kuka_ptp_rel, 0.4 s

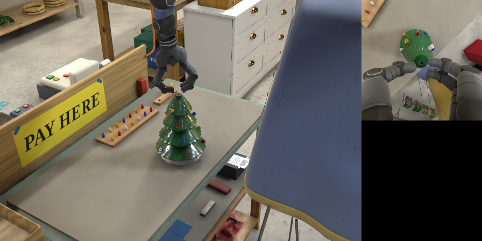R joints 117 40 -129 120 -68 12 -56, 624 -264 300, -11 -8 -99, -76 -64 14, 23, tips 0 -24 159, 15 22 160, -15 22 161. Torso joints 864. Base. Camera -152 899 1070, 46 -70 -54, -85 -53 -3

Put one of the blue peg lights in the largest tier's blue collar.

PTP_REL {A1 -0.95, A2 -0.60, A3 1.44, A4 -4.51, A5 0.91, A6 1.12, A7 8.10}
GRIP(15.4)
SET_thumb({thumb_x 0.0, thumb_y 4.1, thumb_z 0.0})
SET_index({index_x 0.0, index_y -3.5, index_z 0.1})
SET_middle({middle_x 0.0, middle_y -4.2, middle_z 0.1})
